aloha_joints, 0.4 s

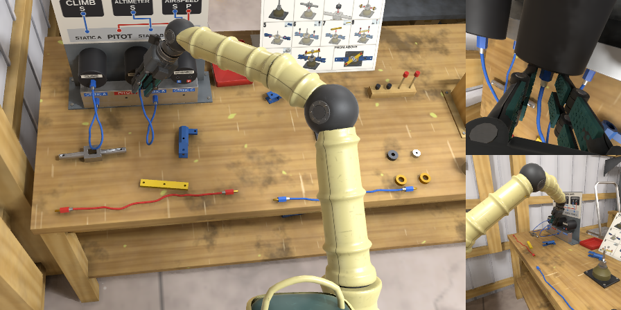R joints 129 14 32 69 -8 -54 30, 953 -55 151, 15 47 -87, -28 -82 -50, 27. Torso joints 434. Camera 22 214 1354, 43 -29 -85, -43 -90 9
[2.252, 0.253, 0.554, 1.202, -0.135, -0.937, 0.517, 0.25, 0.434]

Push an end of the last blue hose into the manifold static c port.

[2.378, 0.304, 0.531, 1.392, -0.186, -0.886, 0.503, 0.42, 0.435]
